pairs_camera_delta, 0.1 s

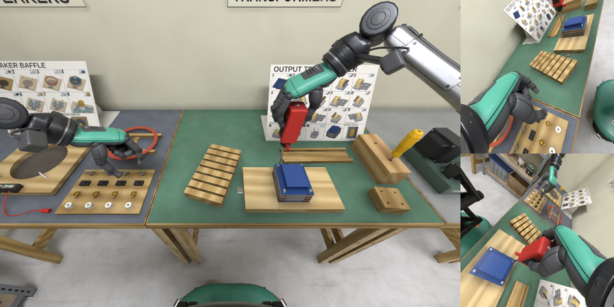R 159 -80 437, 1 69 73, -100 1 1, 36, tips 15 22 124, 20 73 125, 4 73 125, -12 66 122, -28 67 109. L -265 34 447, 12 76 64, -70 52 -49, 26, tips 15 -18 125, 15 -75 126, 6 -43 74, -10 -40 66, -22 -39 60. Base. Head 0 42. Camera 516, 0 -68 -73

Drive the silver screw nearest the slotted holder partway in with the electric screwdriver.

R: position x=+0 y=-3 z=-3 grip=-15 thumb thumb_x=+3 thumb_y=+32 thumb_z=-11 index index_x=+0 index_y=-21 index_z=-6 middle middle_x=+1 middle_y=-13 middle_z=-4 ring ring_x=+0 ring_y=+0 ring_z=+0 little little_x=+0 little_y=+0 little_z=+0 | L: position x=+0 y=+0 z=+0 grip=-1 thumb thumb_x=+0 thumb_y=+0 thumb_z=+0 index index_x=+0 index_y=+0 index_z=+0 middle middle_x=+0 middle_y=+0 middle_z=+0 little little_x=+0 little_y=+0 little_z=+0 | base forward=+0 left=+0 turn_left=+0.0
